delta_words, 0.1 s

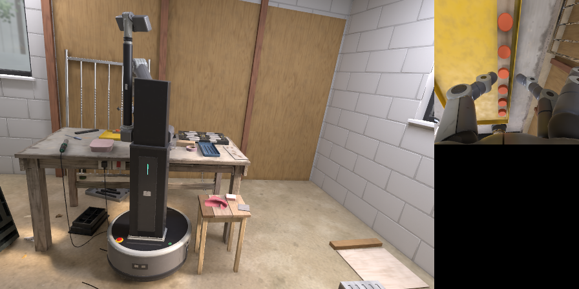R -721 510 2108, 1 100 7, -18 -7 98, 38, tips 0 -32 176, 30 124 157, 0 30 178, -30 125 157. Base. Camera 600, 3 28 96, 99 -11 0

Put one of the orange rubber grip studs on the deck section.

R left 34 down 14 near 11 tipleft 1 close 1t500500500i500500500m500500500r500500500 B500500500
